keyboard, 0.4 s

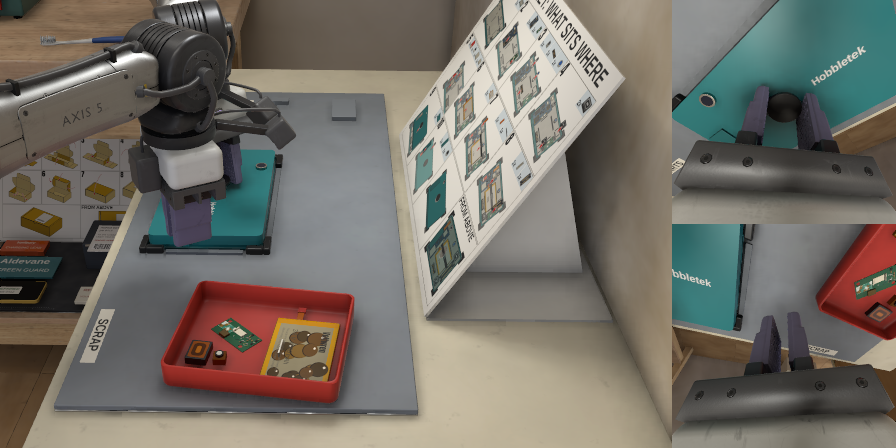R -147 442 694, -1 100 0, 48 0 -88, 12. L -143 475 858, 11 99 -12, -75 0 -66, 32. Base. Camera 518, 1 53 85, 100 -1 0

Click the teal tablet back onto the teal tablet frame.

L> f12 x32
